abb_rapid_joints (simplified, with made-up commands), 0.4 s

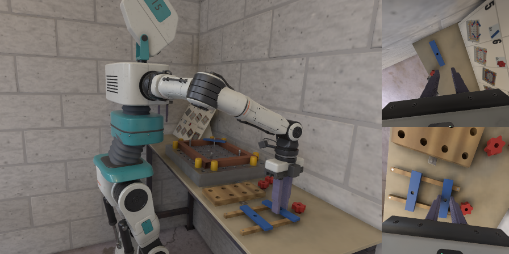R joints 79 99 -102 90 -88 68 82, 294 -616 24, 0 0 -100, 100 -3 0, 28. L joints 112 81 -114 108 93 -87 91, 392 431 139, 0 -1 -100, 91 -42 0, 38. Torso joints 390. Base. Camera -353 -1058 424, 54 82 -19, 84 -54 3
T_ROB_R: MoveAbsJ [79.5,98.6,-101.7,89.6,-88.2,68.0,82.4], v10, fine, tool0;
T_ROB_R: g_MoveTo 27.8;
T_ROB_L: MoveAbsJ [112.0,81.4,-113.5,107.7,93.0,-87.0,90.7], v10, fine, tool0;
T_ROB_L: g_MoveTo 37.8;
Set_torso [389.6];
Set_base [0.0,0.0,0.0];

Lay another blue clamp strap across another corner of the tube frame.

T_ROB_R: MoveAbsJ [79.5,98.5,-101.7,89.6,-88.2,68.0,82.4], v10, fine, tool0;
T_ROB_R: g_MoveTo 0.0;
T_ROB_L: MoveAbsJ [104.4,85.3,-116.1,101.8,88.9,-78.6,95.7], v300, fine, tool0;
